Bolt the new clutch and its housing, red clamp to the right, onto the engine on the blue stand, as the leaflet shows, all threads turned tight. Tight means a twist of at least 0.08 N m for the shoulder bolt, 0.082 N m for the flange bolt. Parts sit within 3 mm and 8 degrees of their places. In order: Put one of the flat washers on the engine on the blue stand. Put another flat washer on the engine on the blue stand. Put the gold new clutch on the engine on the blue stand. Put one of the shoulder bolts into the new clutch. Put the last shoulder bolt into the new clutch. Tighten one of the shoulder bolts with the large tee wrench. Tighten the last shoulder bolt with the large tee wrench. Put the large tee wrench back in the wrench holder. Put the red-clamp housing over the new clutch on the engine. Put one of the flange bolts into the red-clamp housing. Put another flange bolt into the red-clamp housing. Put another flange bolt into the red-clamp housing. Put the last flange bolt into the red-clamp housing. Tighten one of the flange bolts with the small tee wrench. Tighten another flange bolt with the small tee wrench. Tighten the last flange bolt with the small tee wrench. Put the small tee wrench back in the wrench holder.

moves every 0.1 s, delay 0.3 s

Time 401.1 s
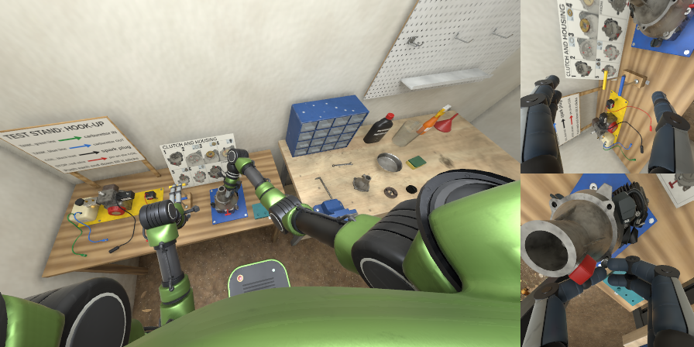C558 R462710353495600498544504590000t500491630i512508630m488507630e521641299 L416671323479564573518576438126t500575645i512426647m488426647e447654216 E488558

R501503500
R501503500
R501503499
R501503499
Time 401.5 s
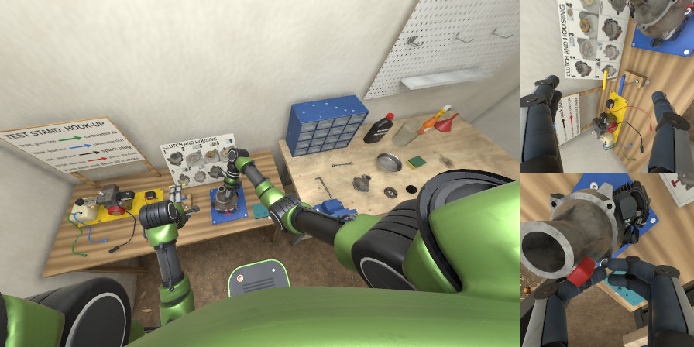C558 R463710353495600496544506590000t500491630i512508630m488507630e521641300 L416671323479564574518576438126t500575645i512426647m488426647e447654216 E488558

hold
R501501499
hold
Ri500498500
